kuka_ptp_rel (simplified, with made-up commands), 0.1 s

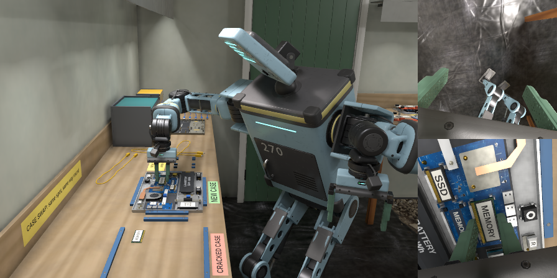R joints 96 85 -78 129 81 -82 -5, 365 -389 24, 1 0 -100, 76 -65 1, 29. L joints 137 90 -92 135 -80 100 -106, 333 389 153, 0 0 -100, 47 -88 0, 110. Torso joints 364. Base. Camera 1143 752 591, -64 -71 -28, -75 66 1

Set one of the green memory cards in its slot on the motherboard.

R: GRIP(39.1)
